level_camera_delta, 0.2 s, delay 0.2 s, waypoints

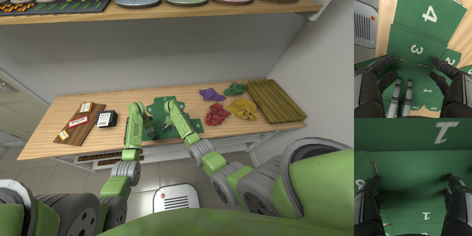R -30 781 444, 0 100 1, -99 0 -14, 126, tips 18 -74 146, 18 75 146, -18 74 146, -18 -74 146. L -193 743 418, 9 99 10, -43 -5 90, 75, tips 18 46 146, 18 -45 147, -18 -44 147, -18 45 147. Base. Camera 1655, 0 82 57, 100 0 0

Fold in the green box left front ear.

R501513497500499500492t499509504i500490503m500495502r500507502 L534507473502518502499t500500499i500500500m500499500r500500500 B500500500
